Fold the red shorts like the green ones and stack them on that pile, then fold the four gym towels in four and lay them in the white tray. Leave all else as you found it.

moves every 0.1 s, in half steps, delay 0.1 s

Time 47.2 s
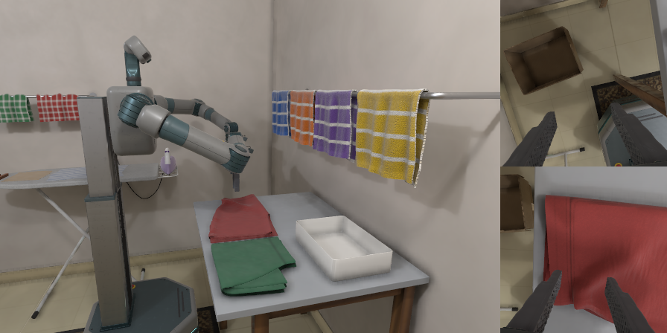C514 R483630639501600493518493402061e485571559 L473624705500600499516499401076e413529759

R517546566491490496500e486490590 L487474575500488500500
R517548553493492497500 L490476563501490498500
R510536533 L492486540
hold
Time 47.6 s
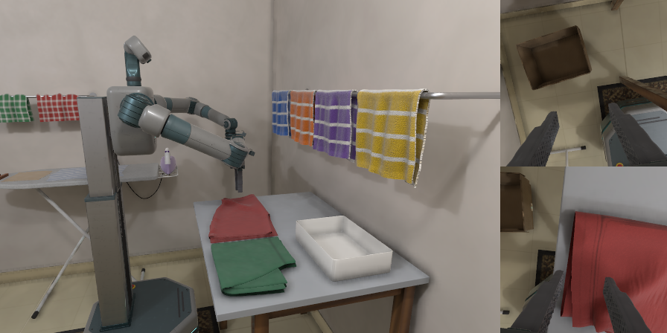C514 R486638652502599486524486404056e483570575 L471618720500600499524499403070e403526764

hold
L499500497502500501500
L499500497
hold
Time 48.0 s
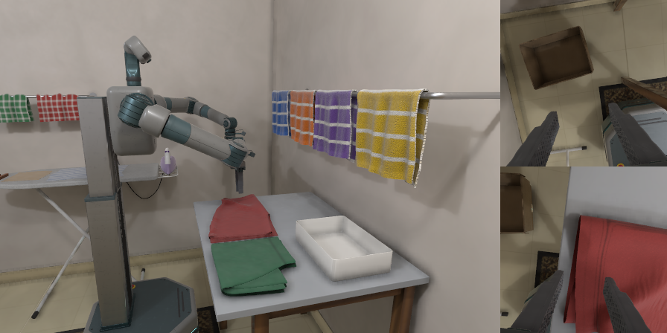C514 R487639654503599486524486404056e482570578 L471618721500600500524500403070e402526764

R498506499501500498497
R498514499498500499500
R499524497496500498495
R499532497496500498500
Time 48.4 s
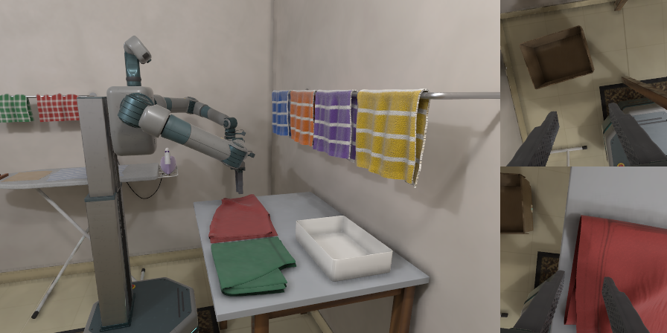C514 R487640654503599486524486404051e482571578 L471618722500600500524500403070e402526764

R499534497496500498497
R499532497497500497500
R499524497
hold
